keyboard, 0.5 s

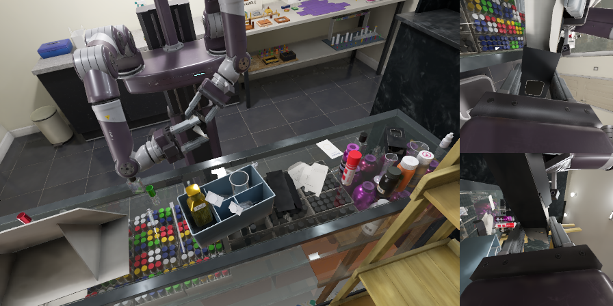R -141 461 566, 92 -16 36, -23 -96 15, 52. L -166 491 668, -68 59 -43, -70 -71 12, 55. Base. Camera 682, -8 70 71, 99 11 0

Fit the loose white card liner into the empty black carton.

R> a7 f6 w6 k2 q1 l1 x2 L> x4
